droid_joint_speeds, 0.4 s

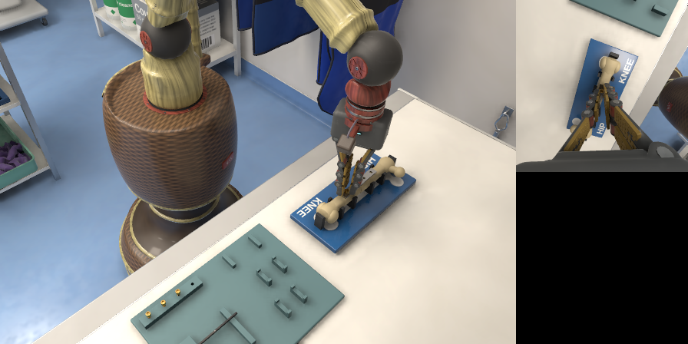R joints 20 21 12 85 0 62 -113, 621 -210 78, 1 0 -100, -100 -6 -1, 7. Torso joints 42. Base. Camera 757 -825 730, -34 61 -72, 88 48 0

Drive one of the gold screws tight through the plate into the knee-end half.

[0.00, 0.02, 0.01, -0.05, 0.00, 0.02, 2.22, 1.00, 0.000, 0.000, 0.000, 0.000]
